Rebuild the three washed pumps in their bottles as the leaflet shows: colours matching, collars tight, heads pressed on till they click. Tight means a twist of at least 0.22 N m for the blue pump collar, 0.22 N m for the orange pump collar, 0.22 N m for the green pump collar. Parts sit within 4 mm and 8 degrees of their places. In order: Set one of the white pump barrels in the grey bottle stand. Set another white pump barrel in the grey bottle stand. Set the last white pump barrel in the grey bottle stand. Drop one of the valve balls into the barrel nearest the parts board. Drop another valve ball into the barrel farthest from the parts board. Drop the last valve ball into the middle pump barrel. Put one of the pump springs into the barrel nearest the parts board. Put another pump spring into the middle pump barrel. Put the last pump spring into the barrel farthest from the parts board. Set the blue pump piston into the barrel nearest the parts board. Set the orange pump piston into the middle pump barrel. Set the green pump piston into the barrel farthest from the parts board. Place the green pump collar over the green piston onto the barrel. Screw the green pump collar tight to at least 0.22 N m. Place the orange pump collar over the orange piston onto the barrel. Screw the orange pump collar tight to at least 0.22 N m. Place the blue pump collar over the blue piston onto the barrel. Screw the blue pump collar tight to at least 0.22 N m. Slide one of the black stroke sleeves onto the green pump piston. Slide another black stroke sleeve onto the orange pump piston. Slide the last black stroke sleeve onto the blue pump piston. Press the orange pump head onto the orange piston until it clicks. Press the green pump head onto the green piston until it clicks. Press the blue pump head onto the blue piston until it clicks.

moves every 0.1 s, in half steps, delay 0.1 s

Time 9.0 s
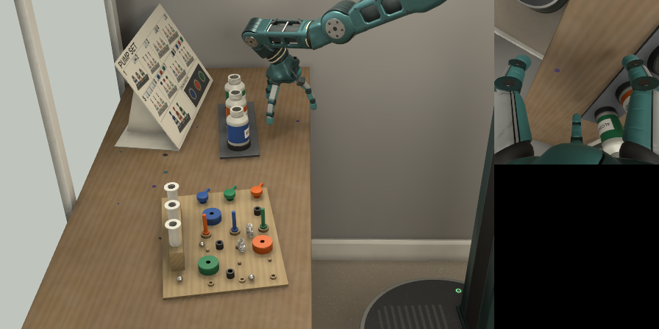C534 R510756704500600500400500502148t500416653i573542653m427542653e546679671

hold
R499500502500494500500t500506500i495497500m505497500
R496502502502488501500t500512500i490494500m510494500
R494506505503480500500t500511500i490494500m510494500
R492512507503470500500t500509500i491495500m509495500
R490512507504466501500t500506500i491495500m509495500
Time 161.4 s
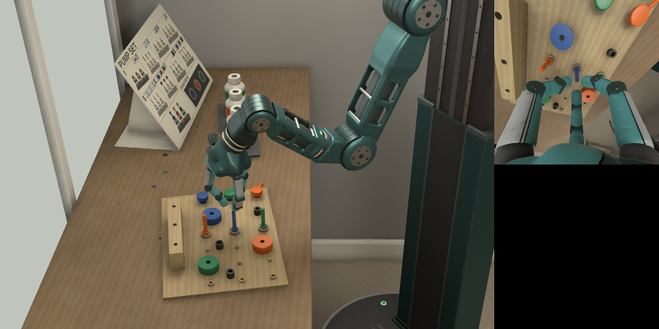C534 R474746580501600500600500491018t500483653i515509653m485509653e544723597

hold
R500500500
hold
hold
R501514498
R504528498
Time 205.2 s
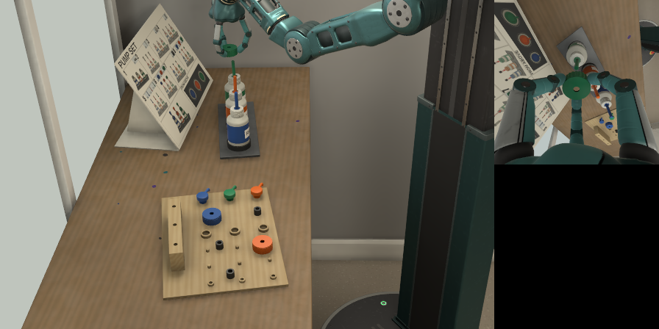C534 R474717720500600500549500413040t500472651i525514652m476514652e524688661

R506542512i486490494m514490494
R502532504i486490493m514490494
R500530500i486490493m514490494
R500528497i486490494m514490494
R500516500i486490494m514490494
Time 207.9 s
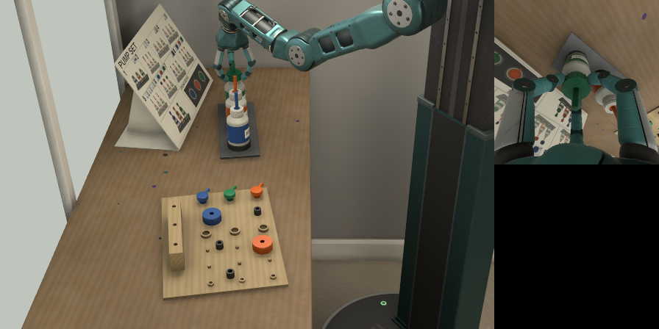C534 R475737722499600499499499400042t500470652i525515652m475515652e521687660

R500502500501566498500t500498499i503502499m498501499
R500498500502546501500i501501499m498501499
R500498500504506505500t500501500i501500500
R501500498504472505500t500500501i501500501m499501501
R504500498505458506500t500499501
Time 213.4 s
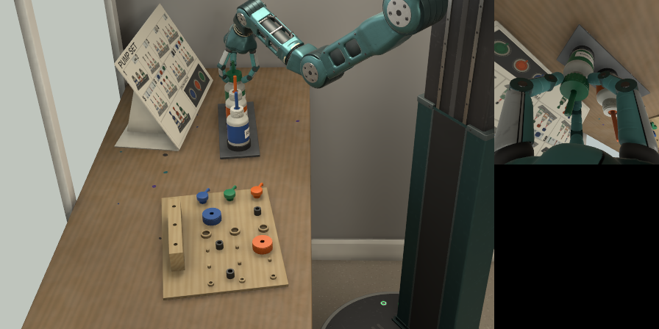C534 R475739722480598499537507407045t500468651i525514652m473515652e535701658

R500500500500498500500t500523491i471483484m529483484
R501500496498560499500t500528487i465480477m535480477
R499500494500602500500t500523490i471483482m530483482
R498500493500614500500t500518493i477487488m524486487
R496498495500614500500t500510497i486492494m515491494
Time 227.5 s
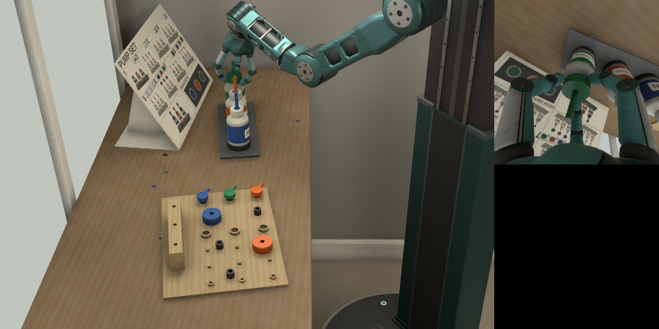C534 R475739722481598505507507400044t500469651i526515651m473516652e531701655

R499502504502402501500i497499499m504498499
R500500503502446501500t500513496i483490493m519489492
R500498500499498502500t500524490i470483483m532482482
R500500497499556502500t500526488i467481479m535480478
R499500494500596500500t500521491i472484484m530483483
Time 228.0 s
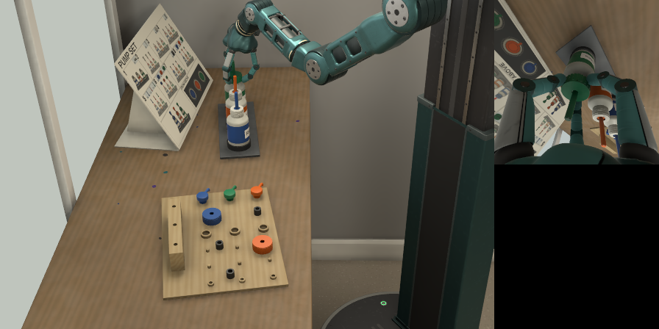C534 R475740722479598500533507406039t500472651i523513651m475514652e534702657

R499498494500612500500t500517493i476486487m526485486
R498498496500614500500t500511496i485491493m517490493
R497498498500608500500t500503499i496498499m504498499
R496498499501596498500t500499500i501500500m499500500
R499498502501538498500t500499500
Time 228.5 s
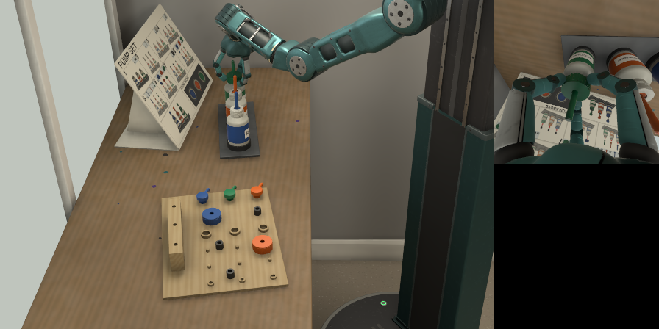C534 R475740722488598517439507421042t500471651i525514651m474515652e521691655

R500500503501462498500t500499500i500500499m499500500
R503500502498416499500
R506500502500394500500
R503500502500386500500i498499500
R502502504500386500500i498499500
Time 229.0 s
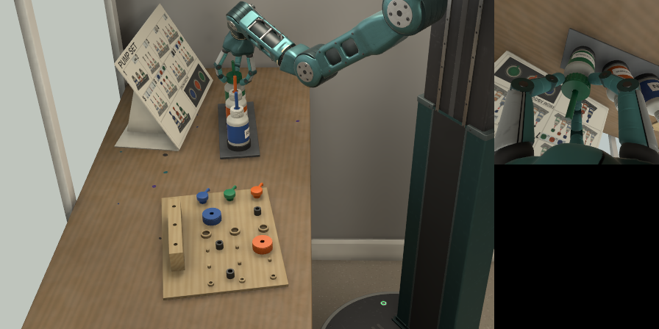C534 R475739722481598505507507400044t500469651i526515651m473516652e531701655

R499500504502404501500t500500501i500500501m503498500
R500500503500444503500t500512496i485491494m518489492
R500500500499496502500t500523490i471483484m531482482
R502502497498556499500t500524489i469482481m533481479
R501500496500596500500t500517493i475486487m527485485
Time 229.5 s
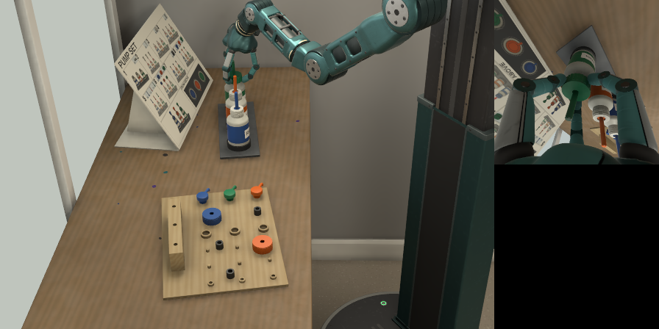C534 R475740722480598500533507406039t500473650i524514651m475514652e534701657

R499500494500612500500t500514494i479488490m523487488
R499500494500614500500t500509496i486492494m516491493
R498500496500606500500t500502499i496498499m504498499
R497498498501596498500t500499500i501500500m499500500
R498498499501538498500t500499500
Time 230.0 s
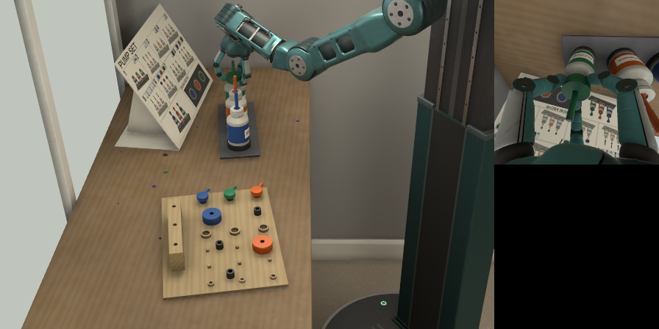C534 R475740722489598517439507421042t500471651i525515651m474515652e521691655

R502500501500460500500t500499500i501500500m499500500
R503500502499412502500
R503500502500394500500
R503500502500388500500
R502502504500386500500
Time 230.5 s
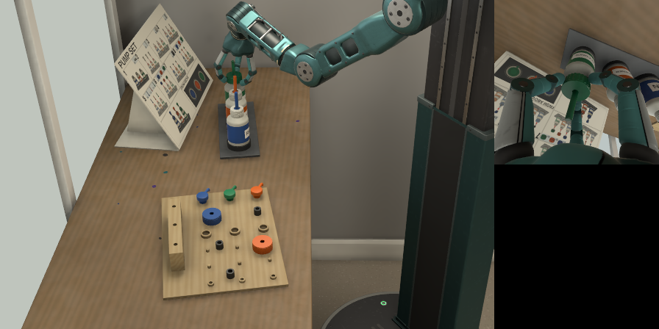C534 R475740722481598505507506400045t500470651i527515651m473516652e531701655

R499500504502402501500t500497501i502501501
R500498503500444503500t500507498i489494496m513492495
R502498501500480503500t500520492i473485487m528484485
R501500498t500531484i462478474m539477472
R501498498500500500500t500525488i466481478m536479476
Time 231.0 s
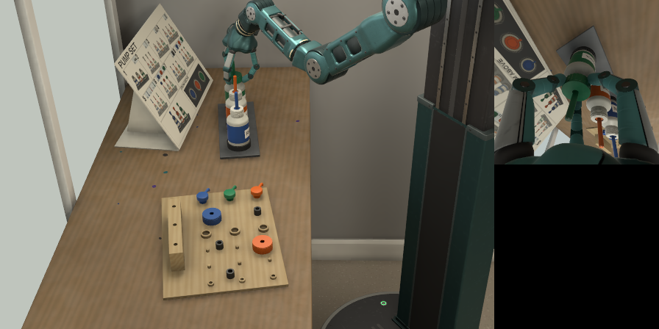C534 R475740722480598496551508415039t500473650i524514651m475514651e535701659

Rt500521491i471483483m531482481
Rt500518492i474485486m528484484
R501498498500518500500t500515494i477487489m525486487
R502500497500560500500t500514495i479488490m523487488
R502500494499596502500t500513495i480489490m522487489
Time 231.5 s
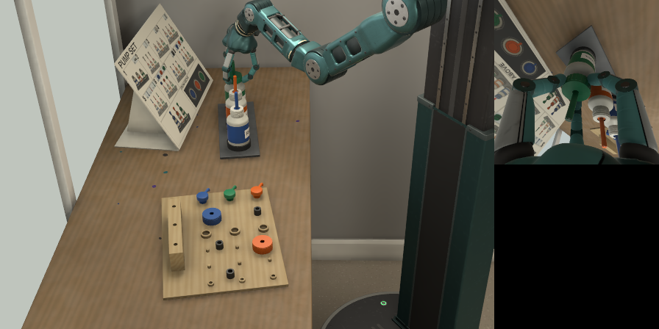C534 R475740722480598500533507406039t500473650i524514651m475514652e534702657

R501500496500612500500t500513495i480489491m522488489
R498500496500614500500t500509497i487493495m515492494
R498500496500606500500t500502499i497498499m504498499
R497498498500594500500t500499500i501500500m499500500
R498498499501536498500t500498500
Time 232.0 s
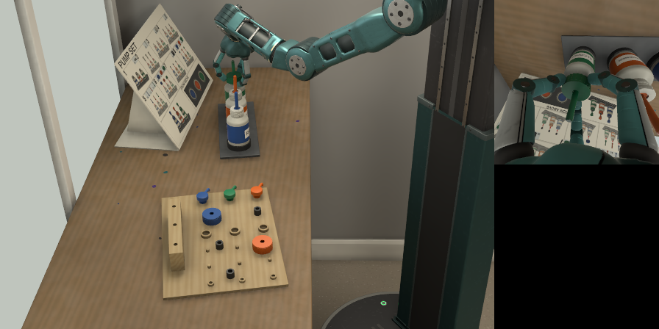C534 R475740722489598517439507421042t500471651i526515651m474515652e521691655

R500500500500460500500
R503500500499414502500i499500500
R506500502500396500500m499500500
R503500502500386500500
R500500503500384500500t500502500
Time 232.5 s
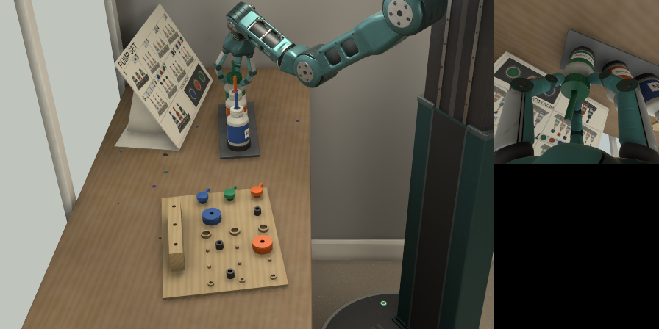C534 R475740722482598507496507400045t500469651i526515651m473516652e529700654

R500500503502402501500t500500501i499499500m503498499
R500498503500446503500t500513496i482490493m519489492
R500500500500498503500t500525489i468482482m533481481
R501500496500556500500t500527487i466480478m536479477
R499500494500596500500t500521490i472484483m530483482
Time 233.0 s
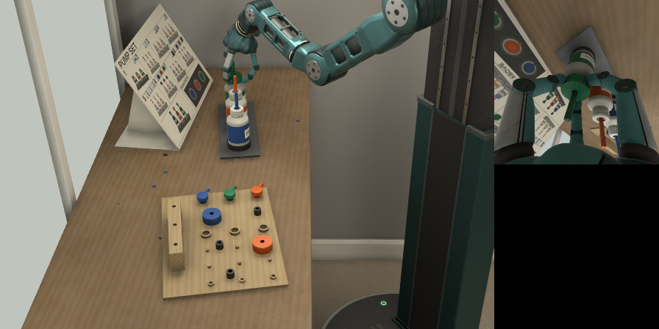C534 R475740722480598500533507406039t500472651i523513651m475514651e534702657

R499500494500612500500t500518493i477487488m525485487
R498498496500616500500t500511496i485492494m517490493
R497498498500610500500t500503499i496498499m504497499
R497498498503596500500t500499500i500500499m500500499
R500498500503532500500t500499500i500500499m499500500
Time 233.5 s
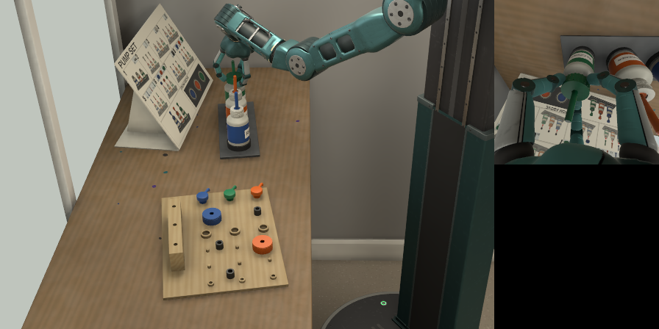C534 R475740722488598518438507422042t500470651i525514651m474515652e521691655

R502500501500456500500t500499500i500500499
R503500502498412499500i499500500
R505500504500394500500
R503500502500386500500
R502500504500384500500
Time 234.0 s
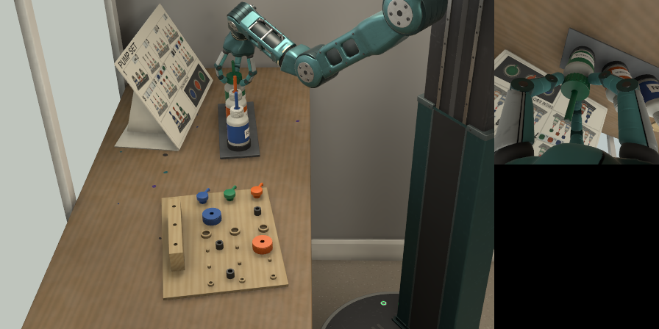C534 R475740722480598505509506401044t500469651i525515651m473515652e532701655

R499500504502406501500t500501500i498499500m504498499
R500498503502450501500t500513496i484491494m518490492
R501500498500504500500t500523490i471484484m530483483
R501500496499560502500t500525488i469482481m532481480
R499500494499598502500t500520491i475485486m526485485
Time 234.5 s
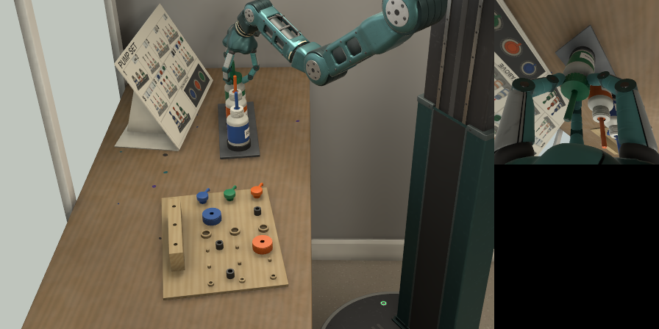C534 R475740722480598499540507409039t500471651i524514651m476514651e535701658

R499500494500614500500t500517493i478487489m523487488
R498498496501614498500t500515494i480488490m521488489
R500498497501608498500i481489491m520488490
R498498499500596500500t500514495i482489492m519489491
R500498500502560501500i482490492
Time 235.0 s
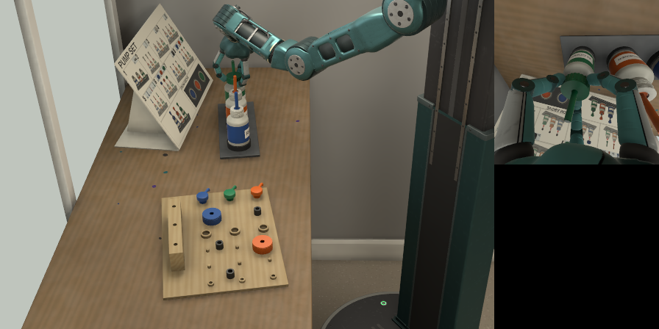C534 R475740722488598517443507418040t500471651i524514651m476514651e523695654

R503498500503522500500i483490492
Rt500513496m518490492
R502498501500502500500i485491493m517490492
Rt500512496i486491494
Rt500511496i487492495m515491493
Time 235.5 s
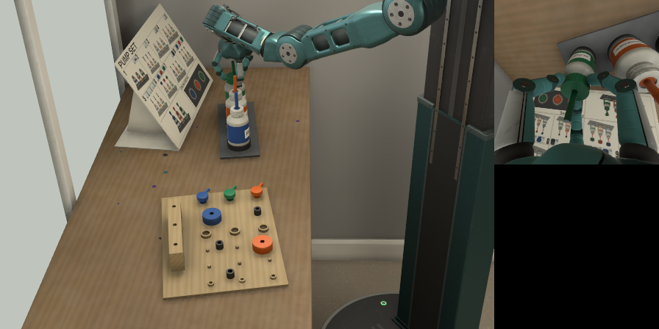C534 R475740722492598519430508429040t500471652i524514651m476514652e518687656

Rt500508497i490494496m512493495
R502498501499500502500t500503499i496498499m505497499
R502498501499498502500t500499500i500500499m499500500
R502500501500496500500t500499500i501500500
R503500500500492500500t500498500i501501500m499501500
R502500501500460500500
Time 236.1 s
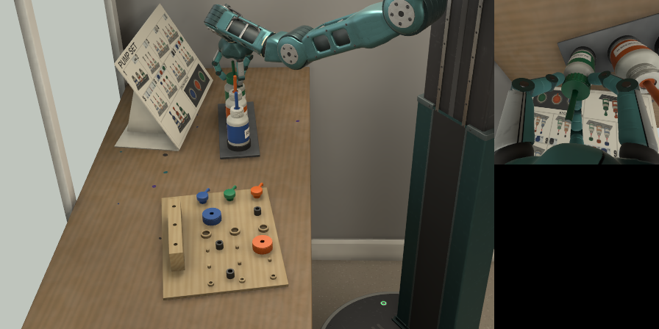C534 R475740722490598518433507426045t500469652i526515651m473515652e519689656

R502500501500424500500t500499500
R504500501500404500500
R503500502499394502500t500501500
R503500502499390502500m499501500
R502500504502390501500t500499501i501501501m501500500
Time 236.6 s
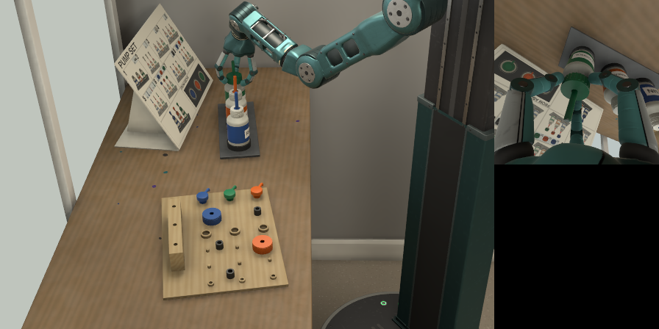C534 R475740722480598503515506401046t500468652i526515651m473516652e532702655

R499500504502418501500t500500501i500500501m502499499
R499498502502460501500t500511496i486492495m516491494
R500500497500516500500t500522491i473485487m528484486
R501500496499572502500t500523490i471483484m530483483
R501500496499604502500t500516493i478488489m523487488
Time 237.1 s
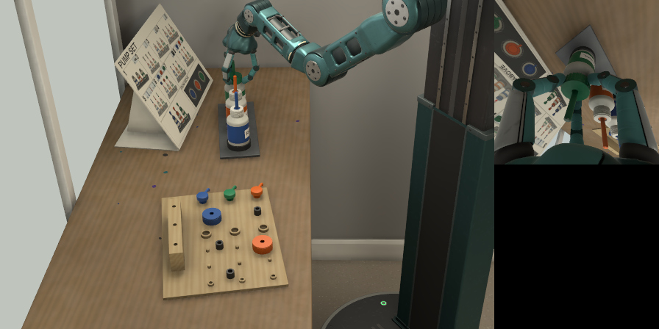C534 R475740722480598499537507407040t500471651i524514651m476514652e535702658

R501500496500616500500t500514495i483490492m518489491
R497498498500616500500t500512496i488493495m516491493
R498500503501610498500i491494496m513492494
R498498503501596498500t500513496
R503498502501558498500i490493496m512492494
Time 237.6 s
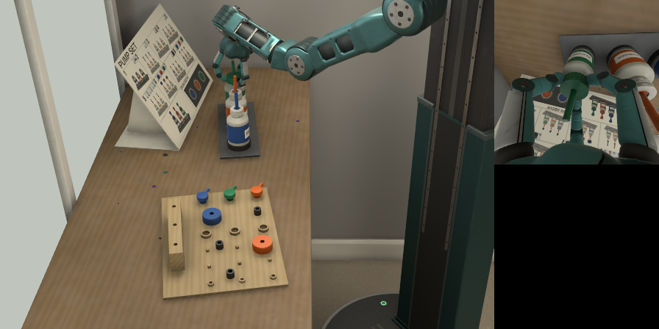C534 R475740721489598518436507424040t500470652i524514651m476514651e520690655

Rm512492495
R504498501500506500500t500511496i490493497m512492495
Rt500510496i491494497m512492495
R503498502t500507498i494496498m508494497
Rt500502499i498499499m503498499
Rt500499500i501500500m499500500
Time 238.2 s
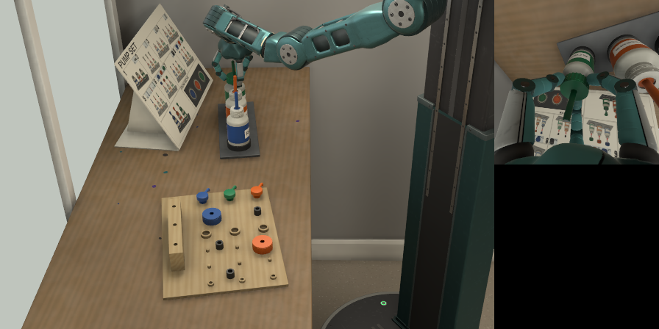C534 R475740721491598519430508429041t500469652i524514651m475514652e518688655

Rt500499500i501501500
Rt500498500i501501500m499500500
Rt500497500i502501500m499501500
Rt500496500i503502500m498501500
Rm498501499
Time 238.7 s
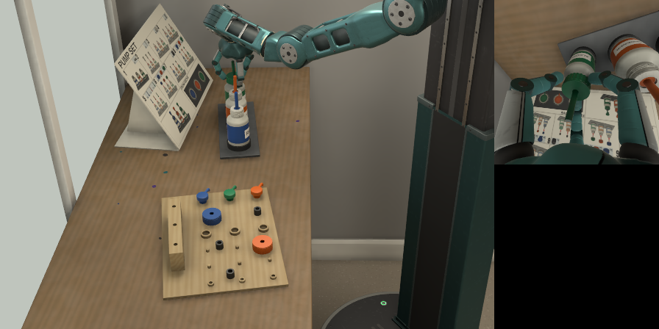C534 R475740722491598520429508430048t500466652i527515651m472516652e518687656

Rt500499500
Ri502501500m498501500
Rt500499500i502501501m498501501
Ri502501501m498501501
Ri502501501
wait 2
R500474500
R500450500
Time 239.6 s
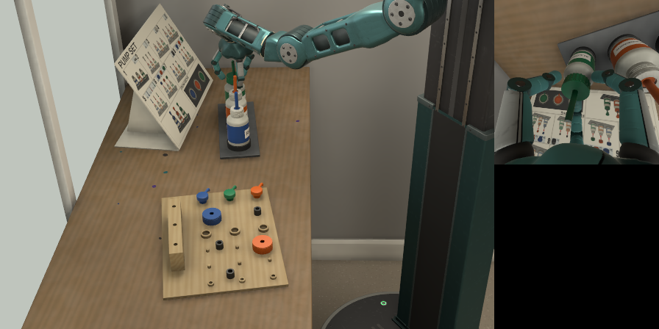C534 R475739722491598519429508430055t500464652i531518652m469518652e518687656

R500442500
R500448500
R500468500
hold
hold
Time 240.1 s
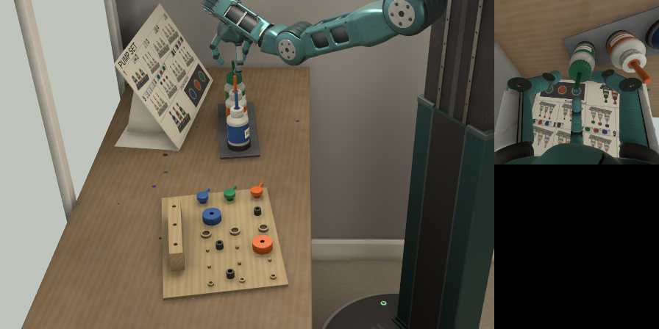C534 R475727722491598519429508430055t500464652i531518652m469518652e517685656

hold
R500496500
R500482500e500482500
R500464500e500464500
R501456498e500456500
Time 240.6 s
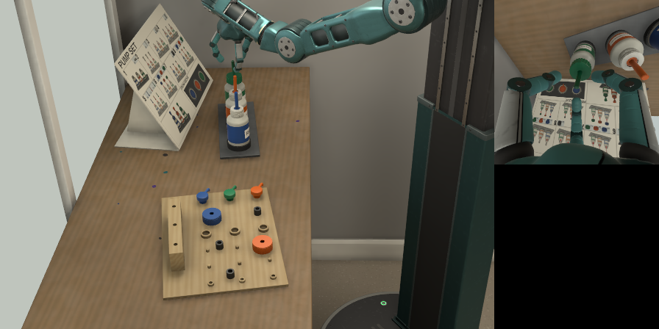C534 R475723722491598519429508430055t500464652i531518652m469518652e517681657

R501458498e502458501
R500468500e502464501
R500484500e502478501
Re502494501
hold
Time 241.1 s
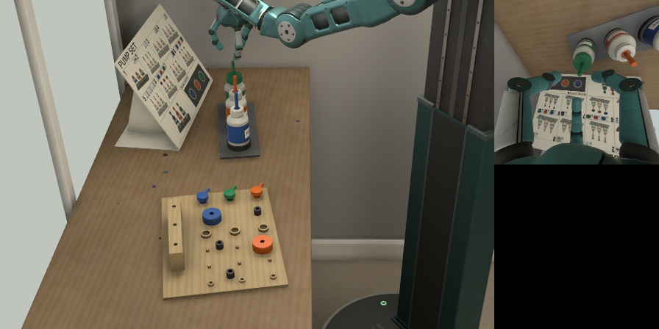C534 R475716722491598519429508430055t500464652i531518652m469518652e517674656

R500498500
hold
hold
R503496482499496502500
R507494458497488500500
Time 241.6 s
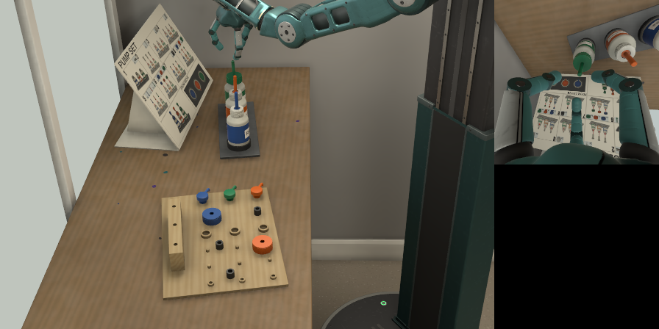C534 R475716720491598519430507429055t500464652i531518652m469518652e518676656

R511498428498480499500
R512500407498474499500
R515504396497472498500
R516506395498470496500
R514510394498470496500
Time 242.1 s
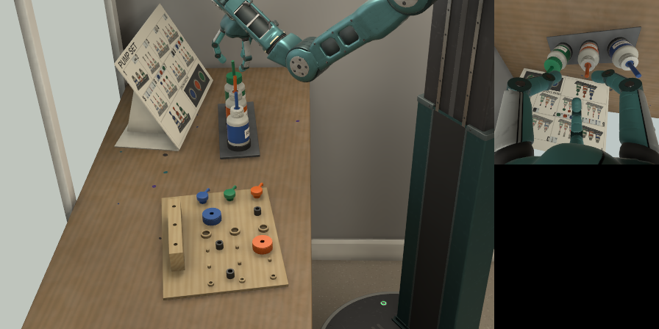C534 R479716696488598515449507414055t500464652i531518652m469518652e525694641

R512514397497470498500
R511516398497470498500
R512520397497470498500
R511522398497470498500
R511524398497470498500
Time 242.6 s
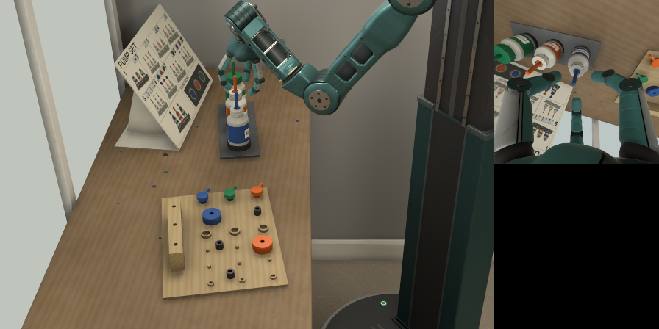C534 R482721667486599510476506403055t500464652i531518652m469518652e534706625

R508526399498470496500
R508530399498470496500
R507530400497472498500
R505532399497472498500
R504532401498472496500
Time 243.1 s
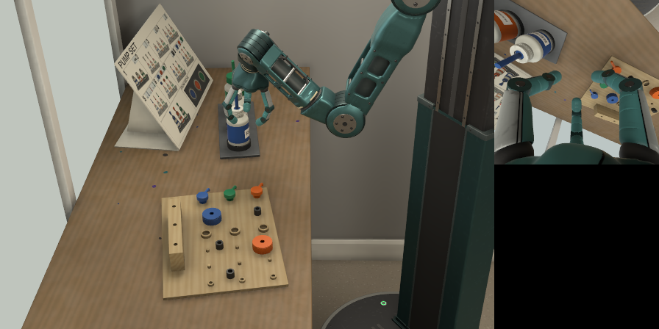C534 R484729639487599505504505400055t500464652i531518652m469518652e544713612

R504534401498472496500
R502534400497472498500
R501534401497472498500
R504532401498474496500
R504530401498476496500
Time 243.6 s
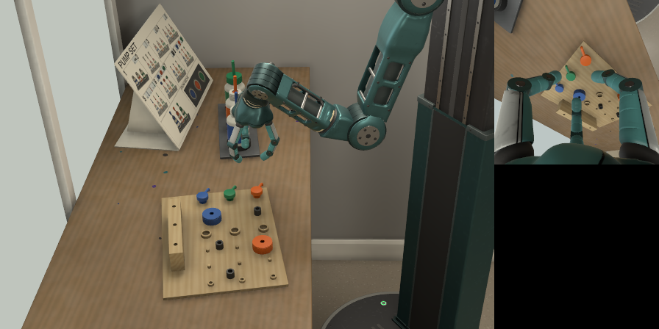C534 R485738614489599501527504404055t500464652i531518652m469518652e551715605

R505526399499478494500
R509524397499480494500
R511520398498482493500
R511518398498484493500
R513522398499486494500
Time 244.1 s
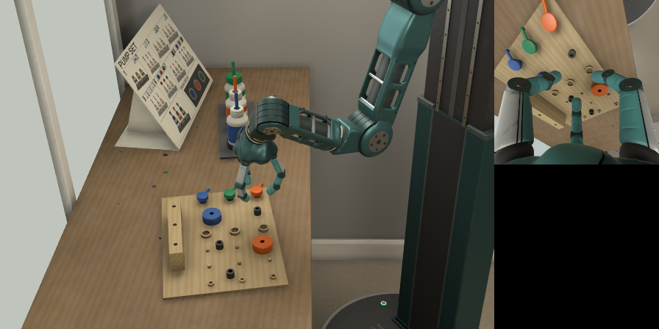C534 R488745583496600500547502412055t500464652i531518652m469518652e552715596

R514526401500486493500
R510528423499490494500
R505526454500494497500
R501520478498496499500
R502512491
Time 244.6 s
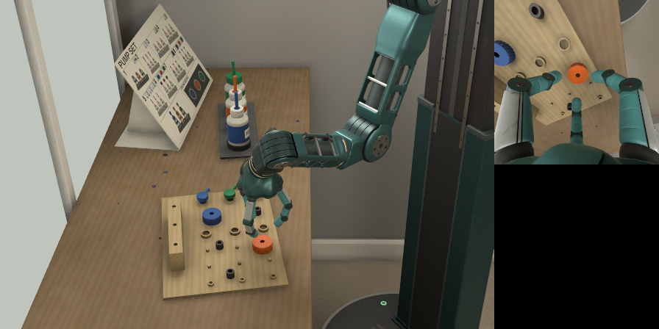C534 R490752566499600500554501416055t500464652i531518652m469518652e550713589

R501506498
R500502500
hold
hold
hold
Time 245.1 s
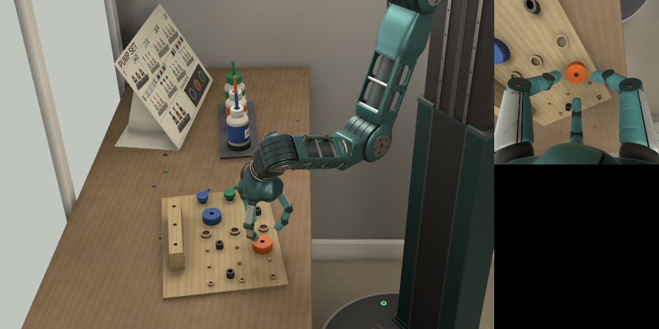C534 R490753565499600499554500416055t500464652i531518652m469518652e551713589

R500516500
R500534500501500498500
R500540500
R500538500
R500530500
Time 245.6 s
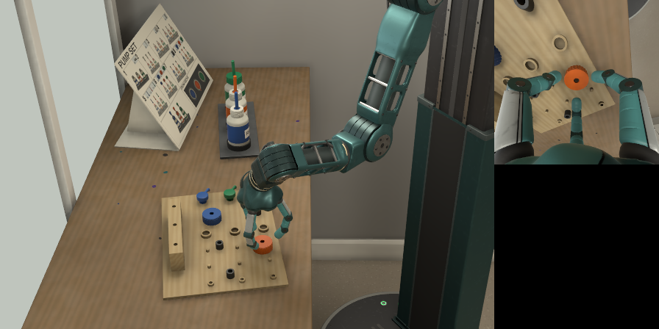C534 R490761565500600500554500416055t500464652i531518652m469518652e551713590

R500522500
R500516500
R500512500
hold
hold
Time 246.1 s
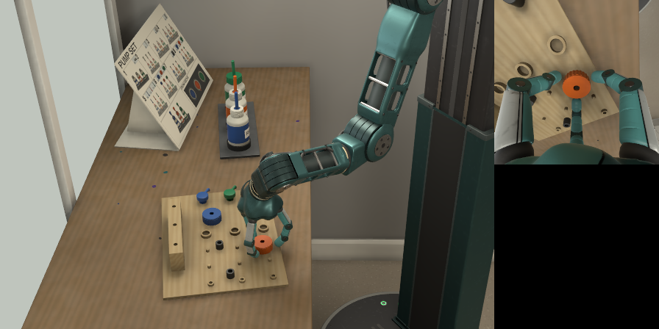C534 R490765565500600500554500416055t500464652i531518652m469518652e552713590

Rt500502500i498499500m502499500
Rt500508500i493496500m507496500
Rt500511500i490494500m510494500
Rt500505500i496498500m504498500
Rt500503499i494497498m505497498
Rt500508497i488493495m511494495
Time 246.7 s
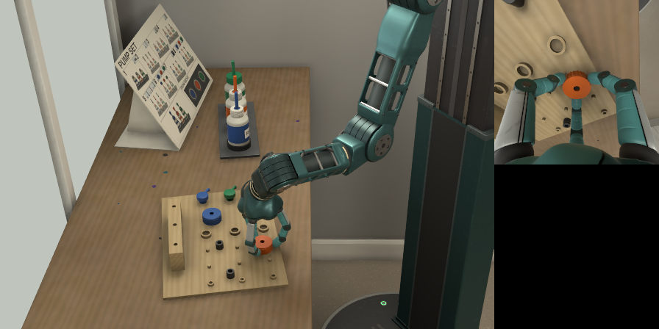C534 R490765565500600500554500416043t500470653i526515653m475515653e552713590

Rt500512495i483490492m516491493
hold
Ri485491493m514492494
hold
hold
R499478512i485491493
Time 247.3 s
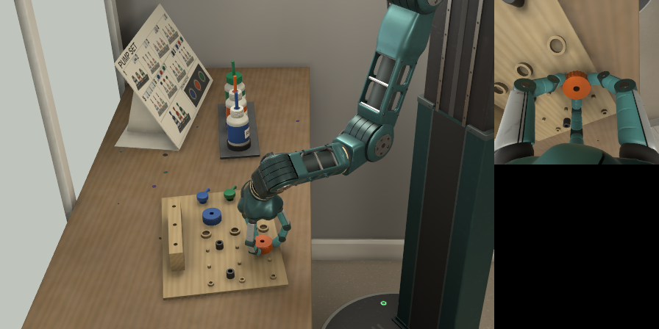C534 R490765565500600500554500416040t500471652i525514652m476514652e552713590

R497456528
R493448557
R491448583
R489452596500498500500
R486456599
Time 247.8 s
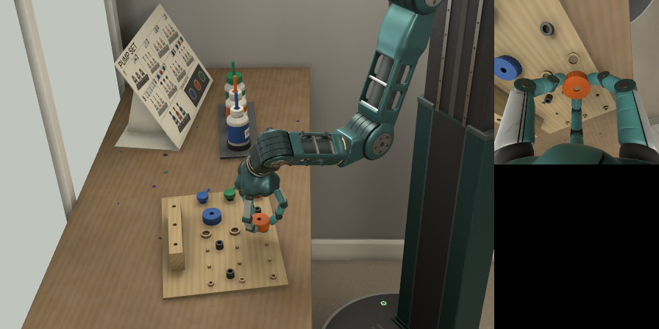C534 R489753579500600500555500416040t500471652i524514652m476514652e553715596

R486460599
R487460598
R487460598
R487460598502498501500
R488460600
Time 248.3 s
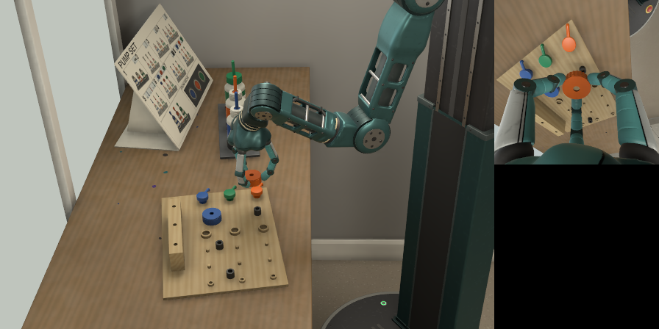C534 R485741607500600499555499417040t500471652i524514652m476514652e551715604

R488460600
R486460599
R486460599501498498500
R486460599
R487462598i486490493
